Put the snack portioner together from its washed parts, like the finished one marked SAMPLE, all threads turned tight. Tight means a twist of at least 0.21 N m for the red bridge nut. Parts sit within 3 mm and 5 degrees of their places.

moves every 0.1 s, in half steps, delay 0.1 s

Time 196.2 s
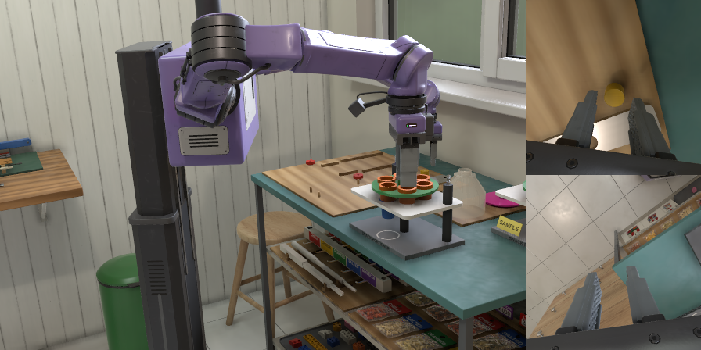C517 R559592529500600500504500600032e481523501 L616645722500600500599500489038e542552725

L500500500
hold
L502508499
L502524499
L502536499
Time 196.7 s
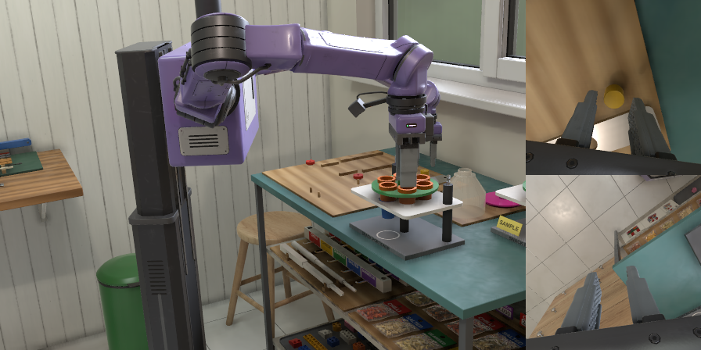C517 R559592529500600500504500600032e481523501 L616647722500600500599500489038e542553724

L502544499
L502536499
L500522500
L500508497499498498500
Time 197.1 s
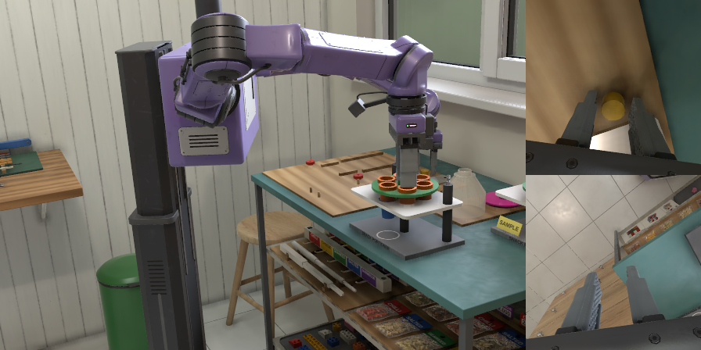C517 R560592529500600500504500600032e481523501 L616653722500600500599500489038e543557722

hold
L500500500500500500462
L500500500500500500500
L500500500
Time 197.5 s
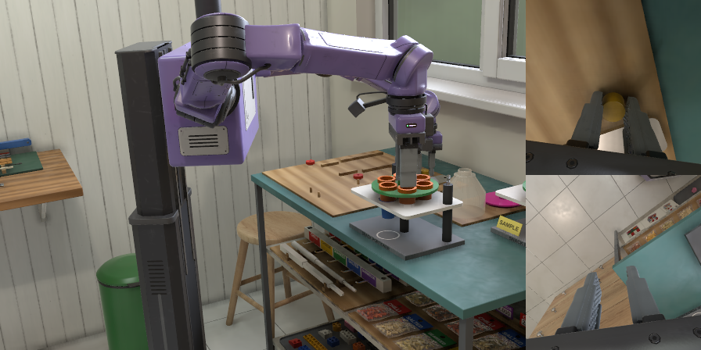C517 R559592529500600500504500600032e481523501 L616653722500600500599500489025e543558722

hold
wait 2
L498476494
L493452483e491464521
L481434450
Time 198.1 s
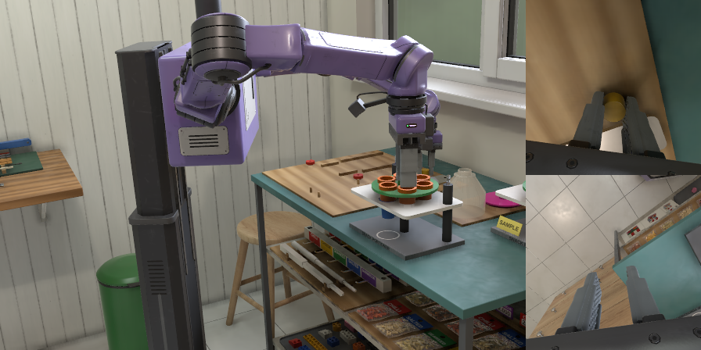C517 R560592529500600500504500600032e481523501 L616650721500600500599500490024e542555723

L470430418
L461432392
L457436383
L454440378
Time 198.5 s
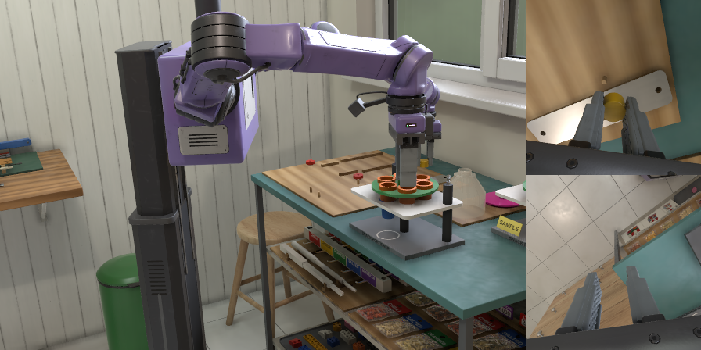C517 R559592529500600500504500600032e482523501 L611639705501600500599499490024e540542725

L454442378e496442481
L454442378e498446474
L454442378e501450467
L455440377e503450460
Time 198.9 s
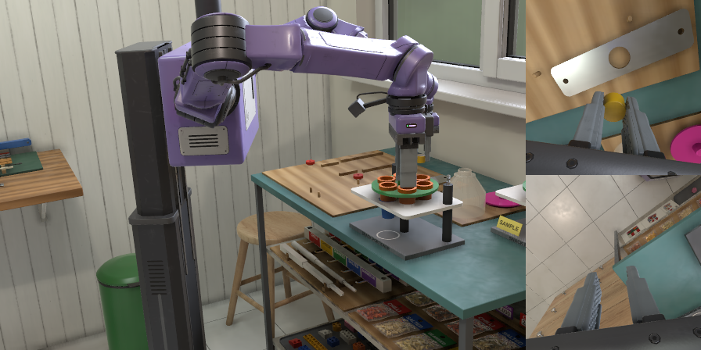C517 R559592529500600500504500600032e482523501 L603628682501600500599499490024e540533722

L455442377
L455442377
L454442378
L454442378
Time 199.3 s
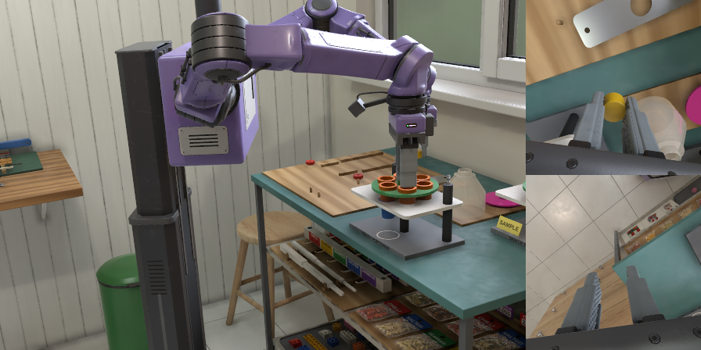C517 R559592529500600500504500600032e482523501 L596619664500600500599500490024e540524713

L455442377e501462437
L455448377e502470434
L454454375
L453464374
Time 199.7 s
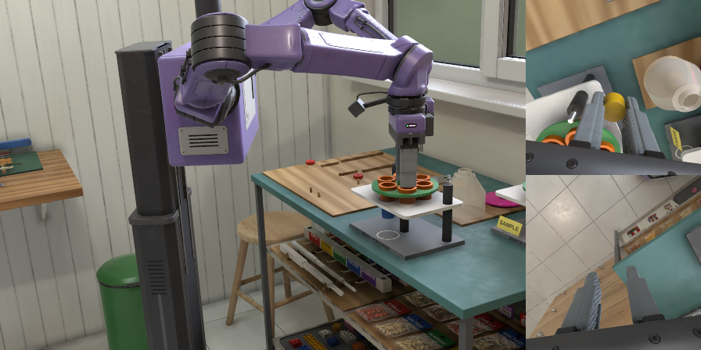C517 R559592529500600500504500600032e482523501 L589610643500600500599500490024e541518701

L453474371
L452488369
L455504372e505508408
L460518393
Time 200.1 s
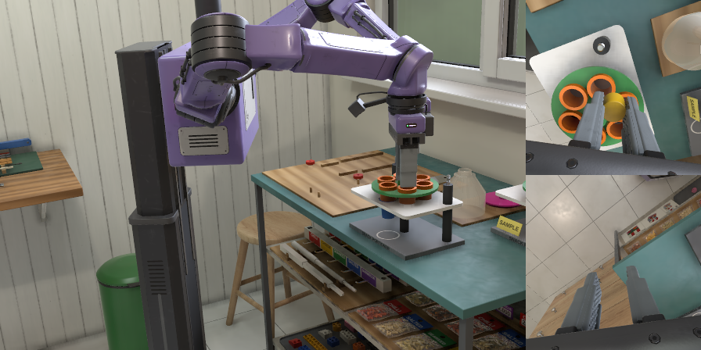C517 R559592529500600500504500600032e482523501 L581607621500600500599500490024e541516686

L470522418
L483518453
L492508479
hold
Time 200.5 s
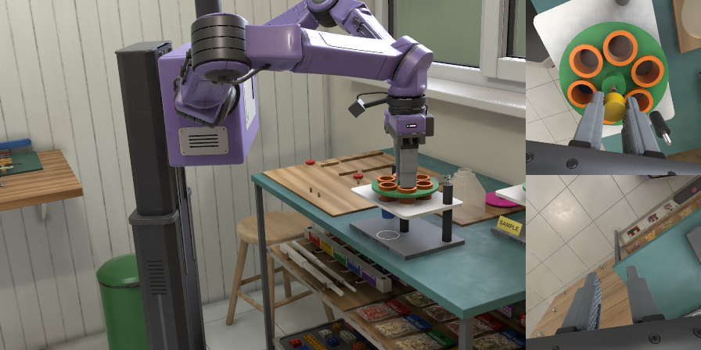C517 R559592529500600500504500600032e481523501 L577610610500600500599500490024e541518677

hold
hold
hold
L500504510
L500510517
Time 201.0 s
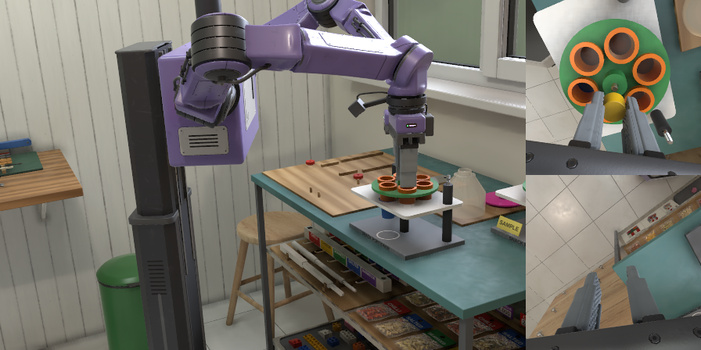C517 R559592529500600500504500600032e481523501 L577610611500600500599500490024e541518677

L500514520
L502516516
L500518510
L501516504
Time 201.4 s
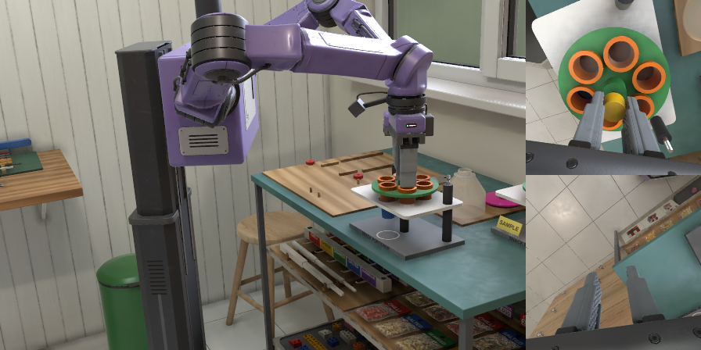C517 R559592529500600500504500600032e481523501 L577612613500600500599500490024e542519679

L500512500
hold
hold
hold
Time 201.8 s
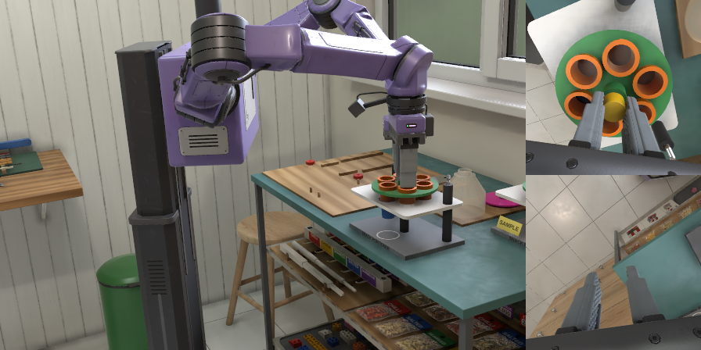C517 R559592529500600500504500600032e481523501 L577614613500600500599500490024e542519679

L500504500
L500508500
L500512500
L498514501
L498514501
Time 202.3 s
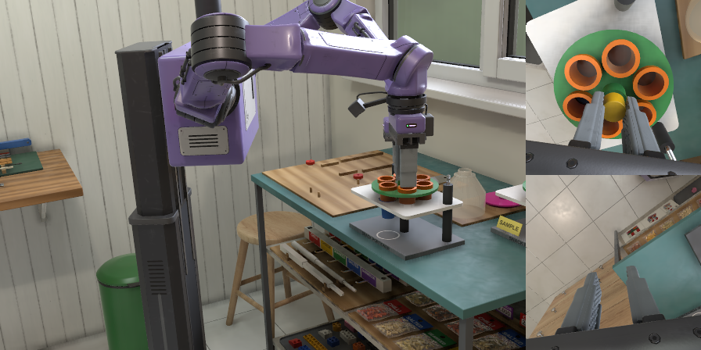C517 R559592529500600500504500600032e482523501 L577615613500600500599500490024e543520678

L498518501
hold
hold
hold
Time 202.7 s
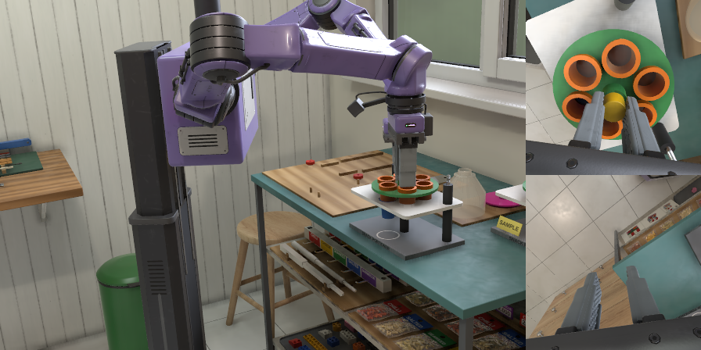C517 R559592529500600500504500600032e482523501 L577616613501600499599499490024e543520678

L500506503
L500498503
L500496503
hold
hold
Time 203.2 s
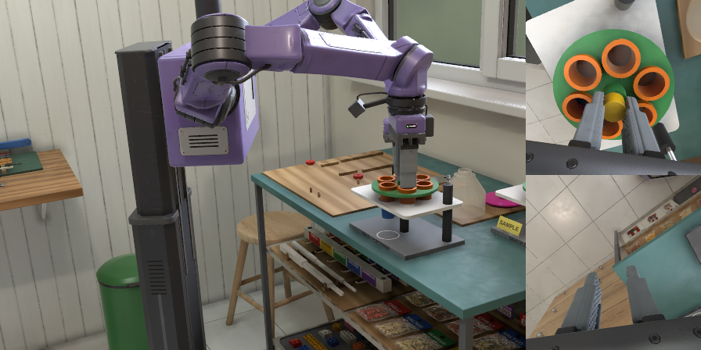C517 R560593529500600500504500600032e481523501 L577616613500600500599500490024e542520678

L500496503500500500514
hold
hold
hold
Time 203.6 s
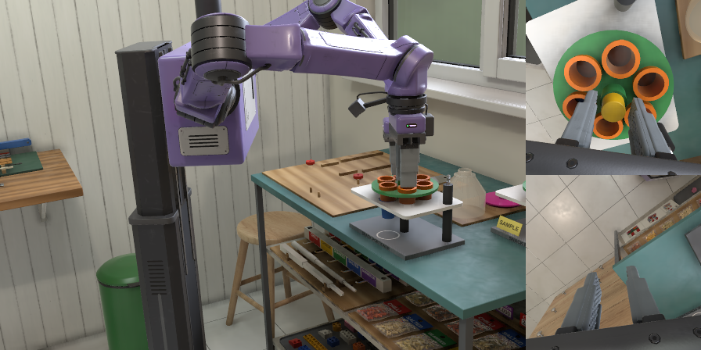C517 R559592529500600500504500600032e481523501 L577615614500600499599500490038e542519679

hold
hold
L505492521500508500538
L512482543500516500500e503496545
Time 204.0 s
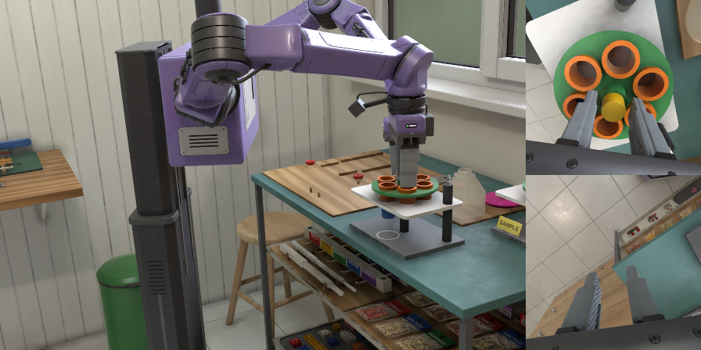C517 R559592529500600500504500600032e482523501 L577615614500600500599500489043e542519679

L521472576500526500500e501492576
L527466599500534500500e496492594
L530470614500538500500e492496605
L532478620500540500500e489504604
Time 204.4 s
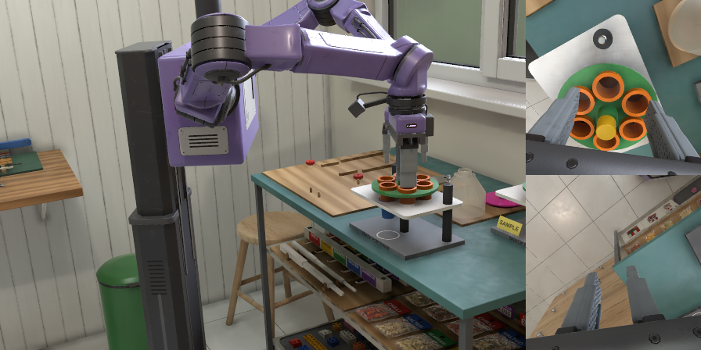C517 R559592529500600500504500600032e481523501 L581610629500600499596499471076e542518694

L530498617501540502500e490514596
L528520610503538500500e493526586
L527546606503538500500
L528564603502536499500
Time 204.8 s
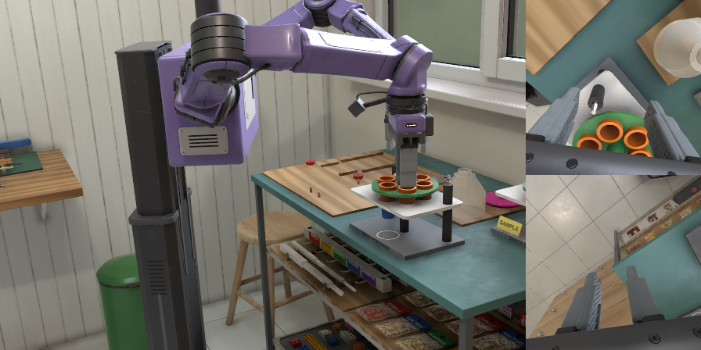C517 R559592529500600500504500600032e481523501 L586612648500600500587500450076e541522709

L528574603500536500500
L528576603500534500500
L528578603500534500500
L528578603502534499500e493562555
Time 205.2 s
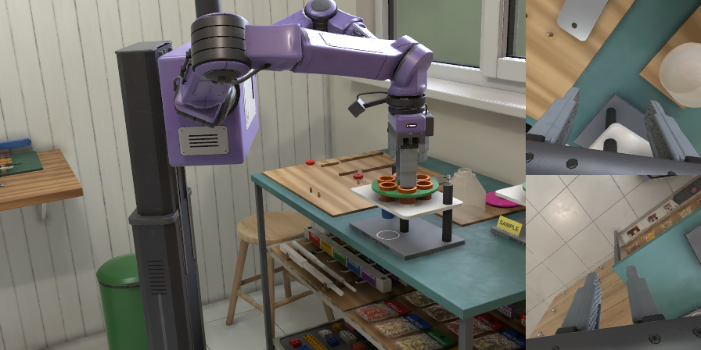C517 R559592529500600500504500600032e481523501 L591624665500600499575500433076e540530720

L527578602502536499500e490562551
L527578602502536499500
L527576602500534500500
L527574599500532500500
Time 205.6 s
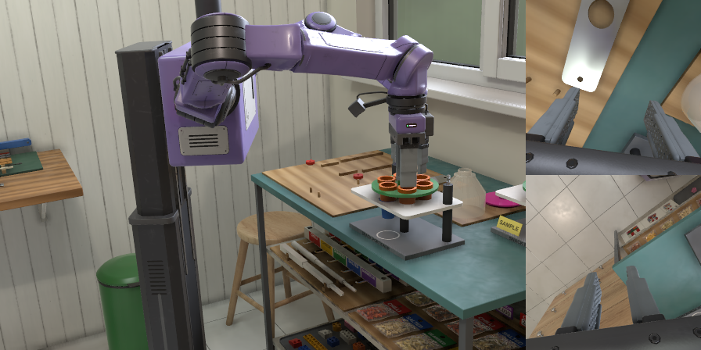C517 R559592529500600500504500600032e481523501 L596638682500600500559500419076e539541727

L521562584500528500500
L516548563502522499500
L510526537
L505512516500506497500
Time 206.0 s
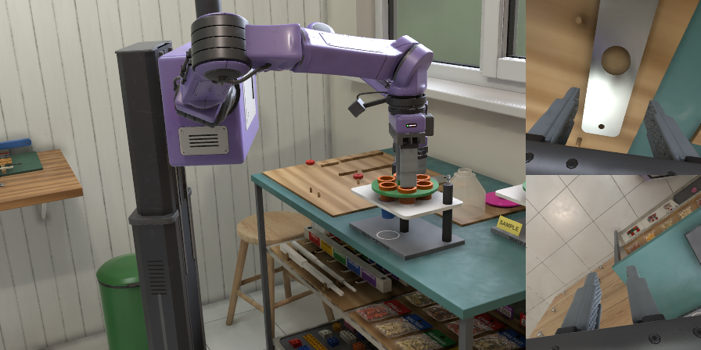C517 R559592529500600500504500600032e481523501 L599647694500600500547500412076e538547730

hold
hold
hold
hold
L500512500
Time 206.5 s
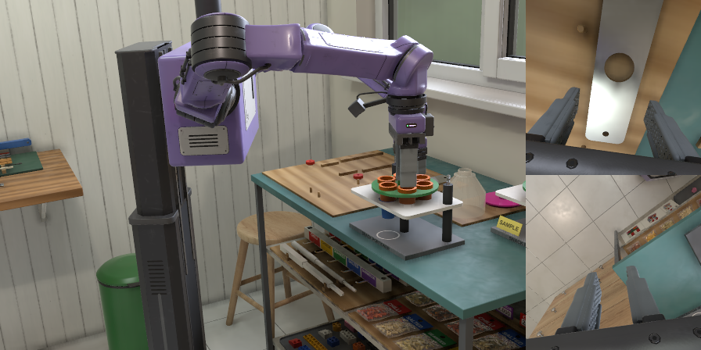C517 R559592529500600500504500600032e482523501 L599647695500600500547500412076e537547731

L500526500
L499536498
L499536498
L499526498
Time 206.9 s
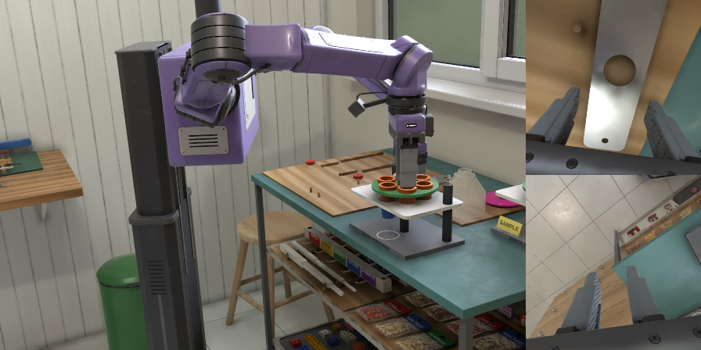C517 R559592529500600500504500600032e481523501 L599652695500600500547500412076e539549729

L500514500500500500500
hold
L500500500500500500460
L500500500500500500460
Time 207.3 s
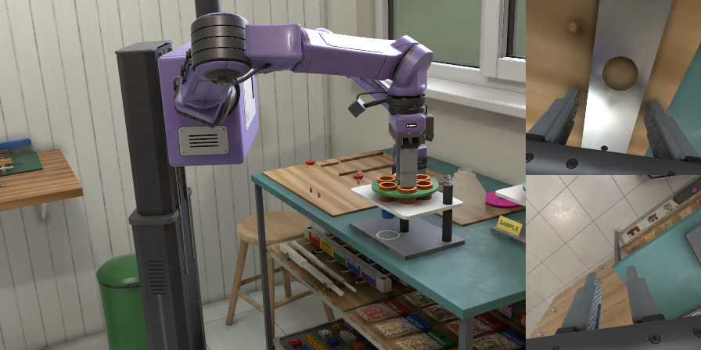C517 R559592529500600500504500600032e481523501 L599654695500600500547500412071e539550729

L500500500500500500460
L500500500500500500490
L500500500500500500490
L500500500500500500490
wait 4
L500476500e493494510
L499450496500498500500
L500424483500492500500
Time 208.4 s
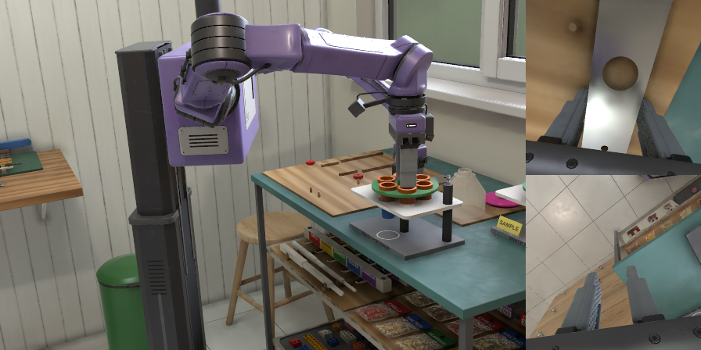C517 R560592529500600500504500600032e481523501 L599652695500600500547500412058e538549730

L498412467500484500500
L495410445500472500500
L493410426500462500500
L493412411501456502500e510446466
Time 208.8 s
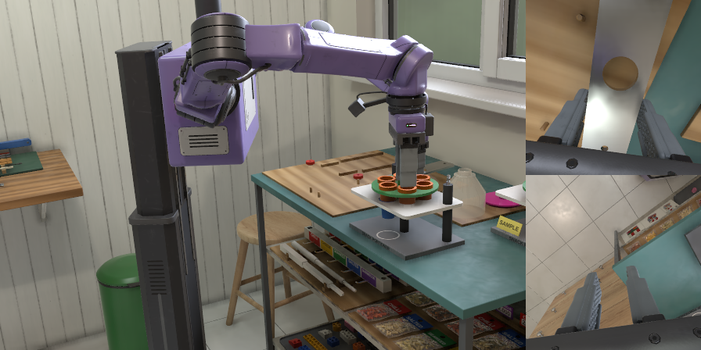C517 R559592529500600500504500600032e481523501 L598638689500600500556500417058e538541729

L493412409501454502500
L492410407500454500500
L492412407500454500500
L489414407500454500500
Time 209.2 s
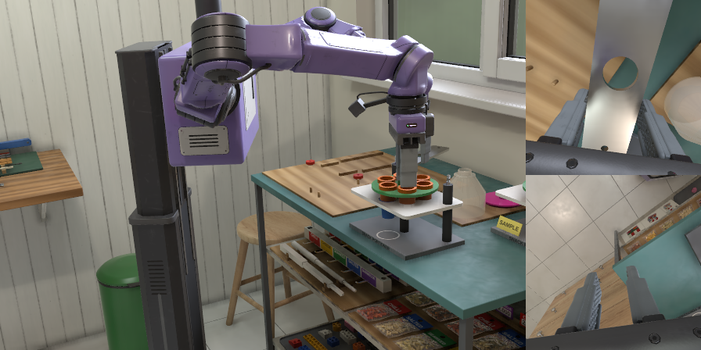C517 R560592529500600500504500600032e482523501 L597623673500600500576500436058e539531721

L492420407500454500500
L492432407500454500500
L492448407500454500500e509466434
L492464407500454500500
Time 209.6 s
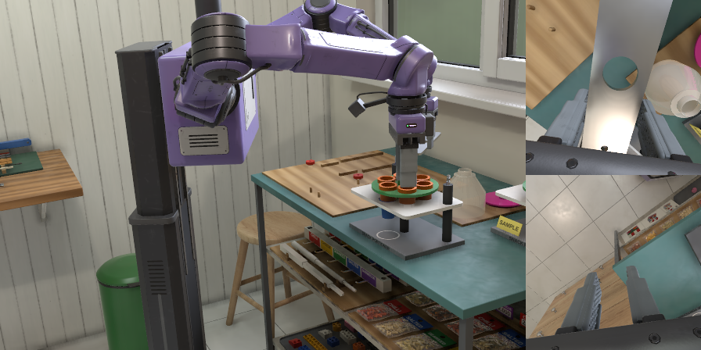C517 R559592529500600500504500600032e482523501 L596611658500600500591500459058e541523710

L492474407500454500500
L492484407500454500500
L492488407500454500500
L490490408500454497500
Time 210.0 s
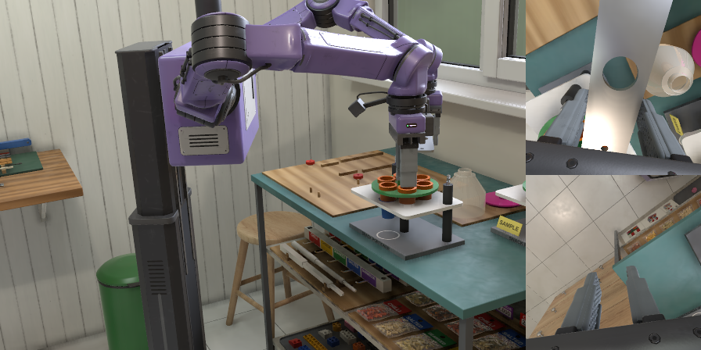C517 R560592529500600500504500600032e482523501 L595607642499600500599501485058e542519697

L492490410500454497500
L493492419499454498500e501500430
L493496426500454500500
L491508420500456500500
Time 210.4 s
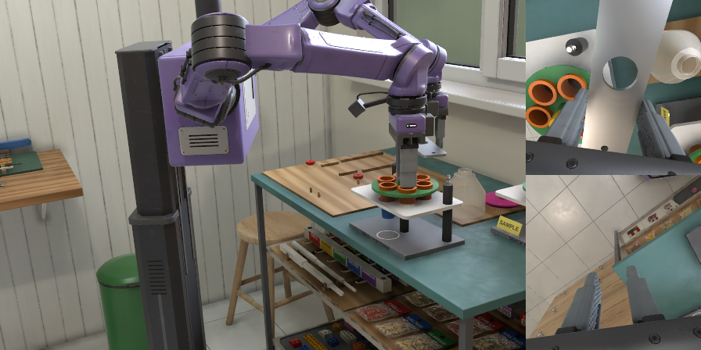C517 R559592529500600500504500600032e481523501 L593605625500600500599500516058e542519684

L492516410500458500500
L492522414500466500500
L494520433499474498500
L496514461499484498500
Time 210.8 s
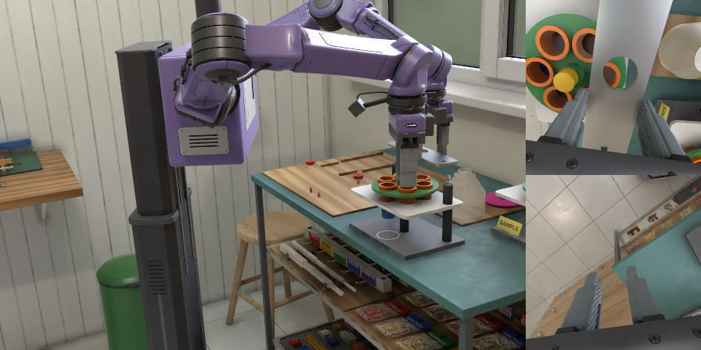C517 R559592529500600500504500600032e481523501 L592608613500600500594500535058e542522671

hold
hold
hold
hold
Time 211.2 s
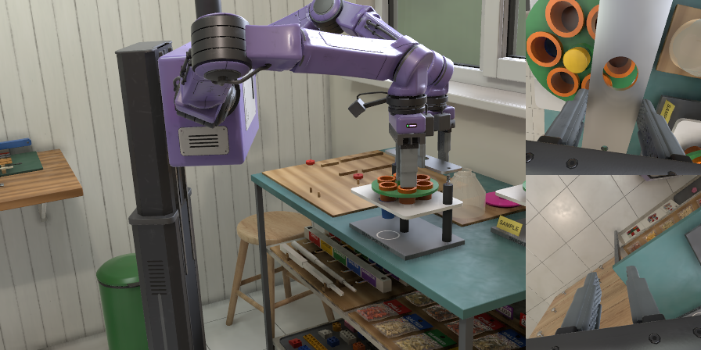C517 R559592529500600500504500600032e481523501 L592610609500600499592500540058e542523670

hold
L498500501
L500506503
L500510503
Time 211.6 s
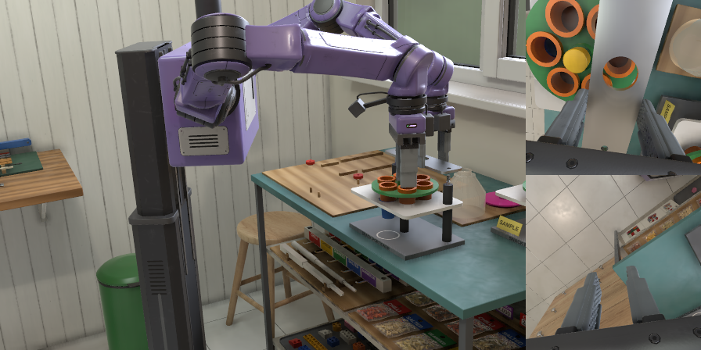C517 R559592529500600500504500600032e481523501 L592610609500600500592500540058e542523670

L500512503501500502500
L498512501
L498514501
L498514501
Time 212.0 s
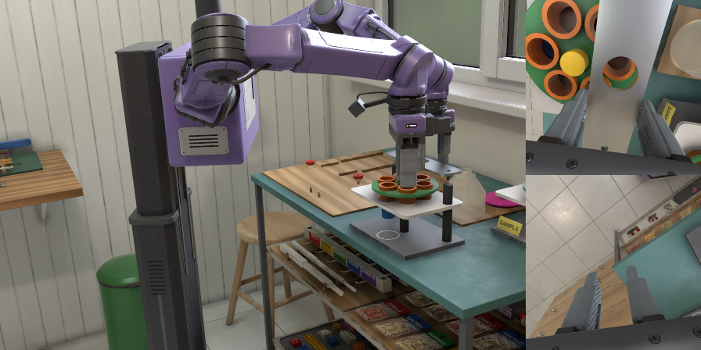C517 R559592529500600500504500600032e481523501 L592612610500600500592500540058e543524669

L500514500
L500512500
L500512500
L498512501
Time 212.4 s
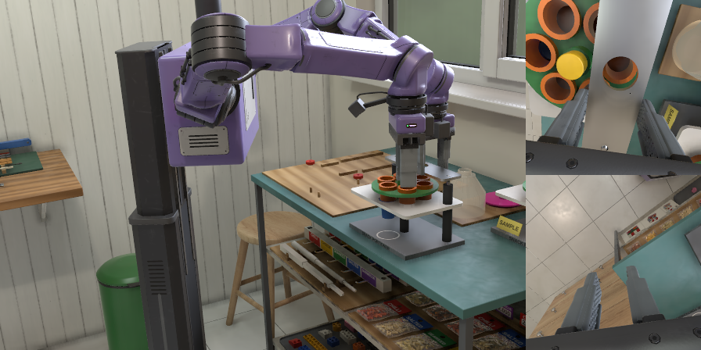C517 R559592529500600500504500600032e481523501 L592615610500600500592500540058e543525669

L498512501
L498514501500500500511
L500512500
hold
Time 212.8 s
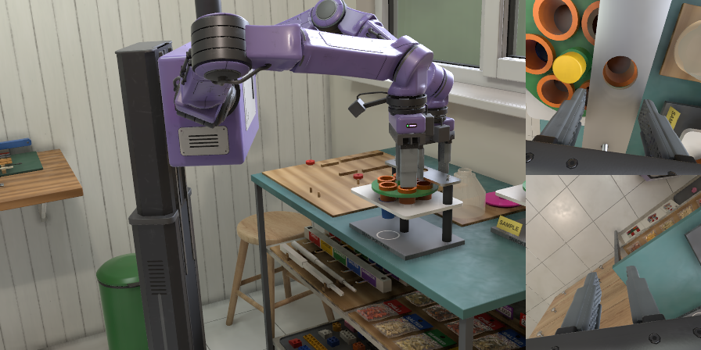C517 R559592529500600500504500600032e481523501 L592617610500600500592500540069e543527668

hold
hold
L498496501
L500472503
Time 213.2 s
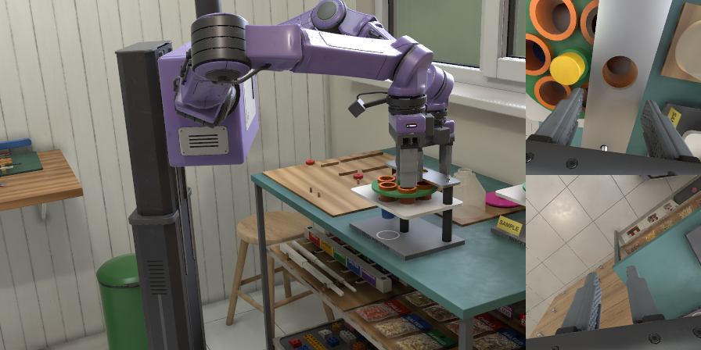C517 R559592529500600500504500600032e481523501 L592618610500600500592500540069e543527668

L499448508500498500478e493474517
L496436528500490500500e489456535
L487442554500480500500e485444551
L480464588500468500500e479436570
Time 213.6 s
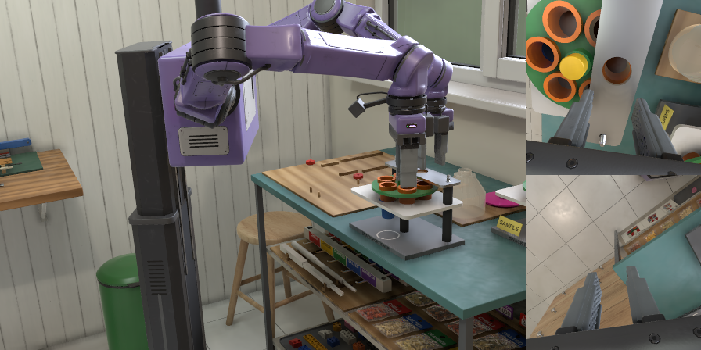C517 R559592529500600500504500600032e482523501 L591609613500600500590500544047e542520673

L474484618500460500500e474436583
L471498634500454500500e470440591
L469504641501452502500e467446591
L467506642501450502500e462454587
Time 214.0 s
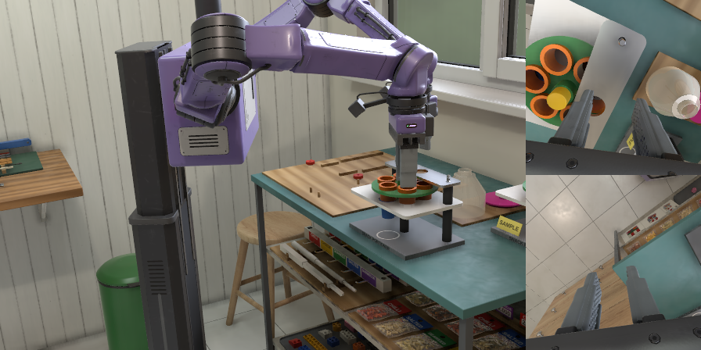C517 R559592529500600500504500600032e482523501 L587607634501600500576500565047e537510688

L467508642501452502500
L470514640501452502500
L471520637501452502500
L471528637501452502500
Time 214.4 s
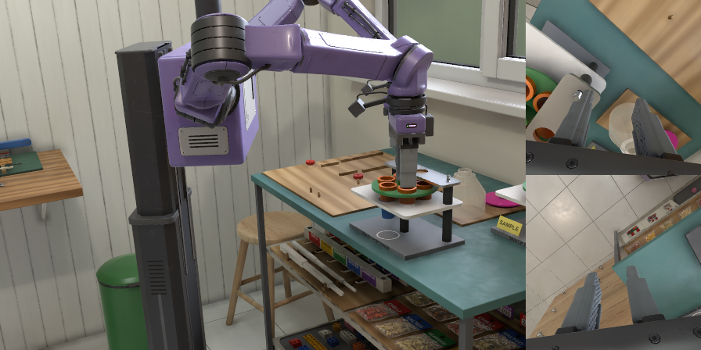C517 R559592529500600500504500600032e481523501 L582609658500600500555500584047e530504701

L470534635501452502500
L471538637501452502500e469492562
L471538637500452500500e470498561
L471538637502452499500e471500558
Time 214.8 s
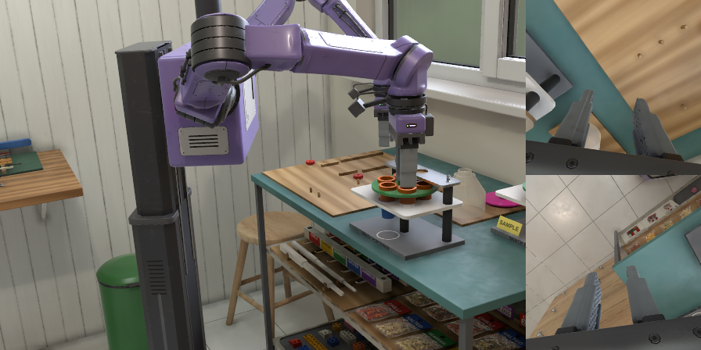C517 R559592529500600500504500600032e481523501 L577615681500600500529500596047e524502712

L470540635503454500500
L470540635501454502500
L470538635501454502500
L467538635500452500500
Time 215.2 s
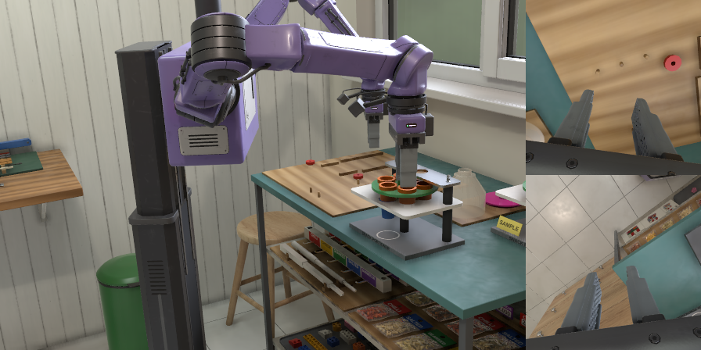C517 R559592529500600500504500600032e481523501 L572621704500600500502500600047e519503721

L461540634502452499500
L452540631502452499500e473514544
L443540625503454500500e470514544
L434540620503454500500
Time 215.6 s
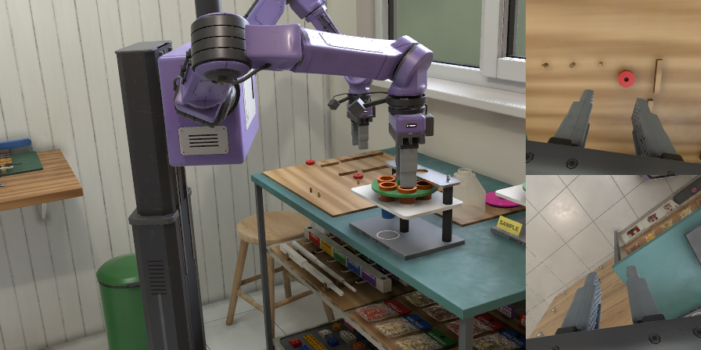C517 R559592529500600500504500600032e481523501 L564628726500600500474501597047e514505729

L426542616501454502500
L423542615501454502500
L420542615502454499500
L420542615502454499500
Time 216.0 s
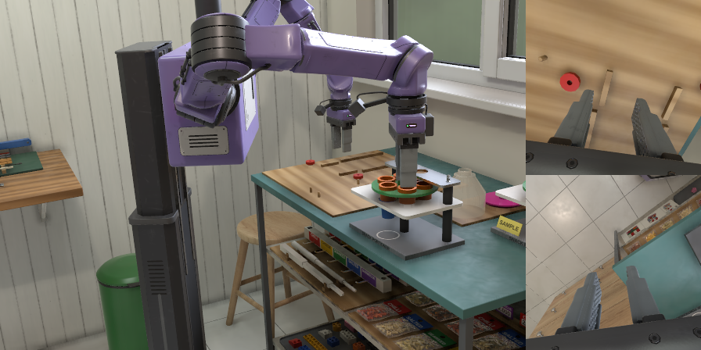C517 R559592529500600500504500600032e481523501 L550636748500600500446500584047e509509736

L420542612500454500500e475528538
L420542612501454502500e485530533
L424540610501456502500e489532530
L435534594503462500500e492530526
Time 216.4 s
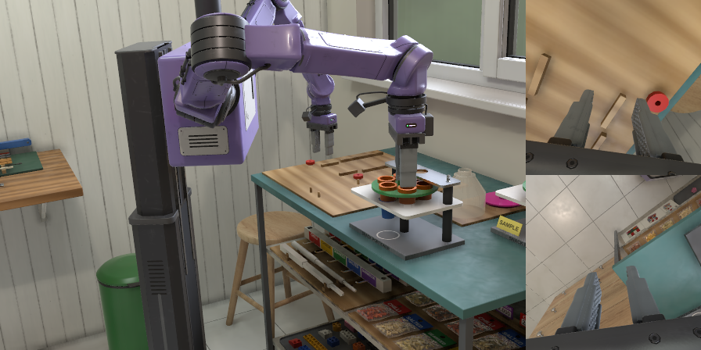C517 R559592529500600500504500600032e481523501 L538643764500600499428500569047e505514743

L450526574503472500500e495526521
L470516544503482500500e498516511
L485508521e501508504
Le503502500
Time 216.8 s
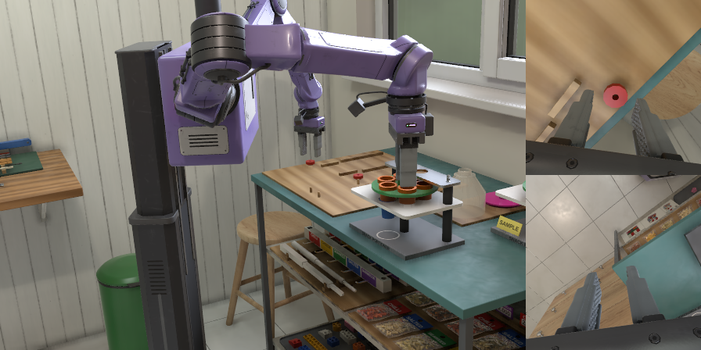C517 R559592529500600500504500600032e481523501 L531646774500600500419500559047e504517745

L498500501500500500500
hold
hold
hold
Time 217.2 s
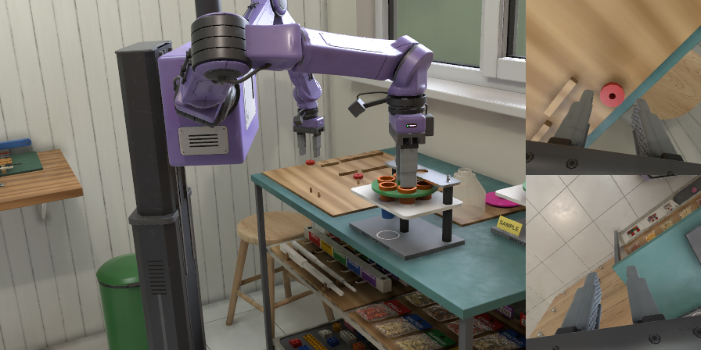C517 R559592529500600500504500600032e482523501 L531646774500600500419500559047e504517746

L500514497
L500526497
L500538497
L500536497
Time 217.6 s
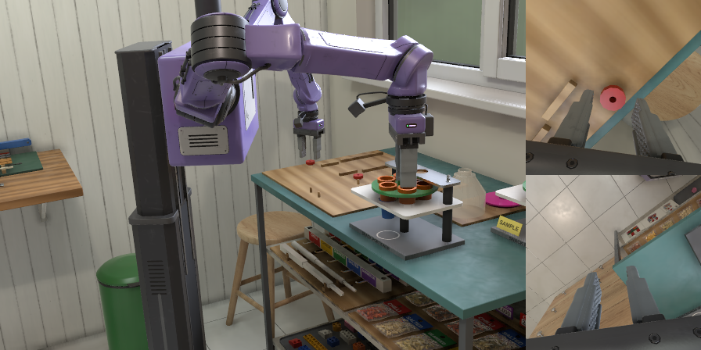C517 R559592529500600500504500600032e481523501 L531651774500600500419500559047e505520747

L500526497
hold
hold
L500500500500500500460
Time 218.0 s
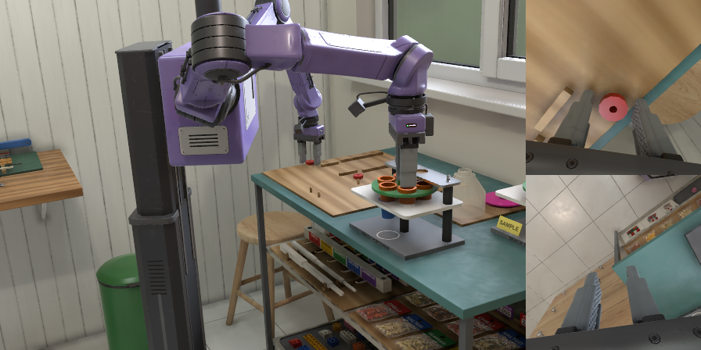C517 R559592529500600500504500600032e481523501 L531653773500600500419500559047e506522748

L500500500500500500460
L500500500500500500469
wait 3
L504476495
L511454485
